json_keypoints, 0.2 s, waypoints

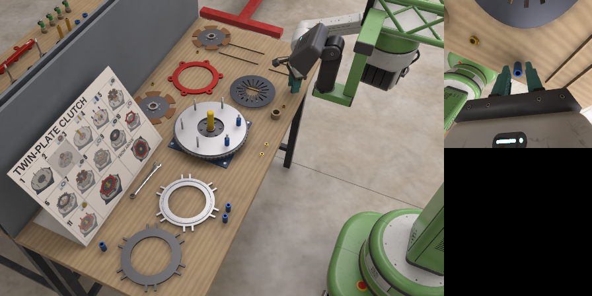R 615 -273 32, 0 0 -100, 65 -76 0, 33. Base. Camera 350 1010 1250, 26 -56 -79, -91 -42 0
{"arm": {"points": [614.5, -272.8, 151.7, 597.7, -252.9, 31.6, 631.6, -293.1, 31.7]}, "base": [0.0, 0.0, 0.000]}

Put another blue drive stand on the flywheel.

{"arm": {"points": [614.7, -272.5, 149.9, 608.6, -265.1, 29.9, 621.5, -280.3, 29.9]}, "base": [-0.1, 0.0, 0.000]}
